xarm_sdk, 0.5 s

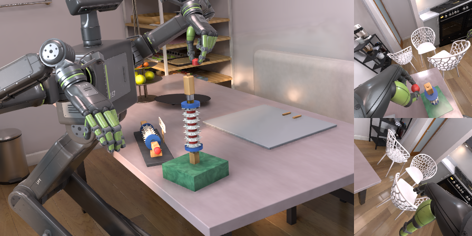R 299 -463 267, 0 0 -100, 94 -35 -1, 96, tips 15 -12 123, 21 106 124, 4 106 125, -13 107 122, -28 104 102. L 400 -48 373, -14 -22 -96, -87 49 1, 8, tips 15 -31 124, 15 -63 125, 7 -45 63, -10 -42 56, -22 -41 51. Base. Camera 816 -1284 604, -35 89 -30, 93 35 -8
right.set_servo_cartesian([299.1, -463.4, 266.6, -179.7, -0.1, 69.7])
right.set_gripper_position(850)
right.move_thumb(14.9, -12.0, 123.1)
right.move_index(21.1, 105.6, 124.2)
right.move_middle(4.0, 106.3, 125.3)
right.move_ring(-12.5, 106.7, 121.6)
right.move_little(-28.1, 104.4, 102.2)
left.set_servo_cartesian([400.4, -48.5, 373.3, 179.4, -15.2, -119.2])
left.set_gripper_position(74)
left.move_thumb(15.1, -30.5, 123.6)
left.move_index(15.3, -62.9, 124.8)
left.move_middle(6.7, -44.9, 63.0)
left.move_ring(-10.4, -41.9, 56.1)
left.move_little(-21.7, -40.9, 51.1)
base.move(0.0, 0.0, 0.0)

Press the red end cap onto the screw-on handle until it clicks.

right.set_servo_cartesian([298.8, -462.5, 267.0, -179.7, -0.1, 69.7])
left.set_servo_cartesian([396.7, -63.9, 370.7, 179.8, -15.4, -119.3])
left.set_gripper_position(0)
left.move_thumb(16.1, -46.1, 118.9)
left.move_index(17.3, -48.6, 119.8)
left.move_ring(-10.2, -41.7, 56.4)
left.move_little(-21.2, -40.8, 51.2)
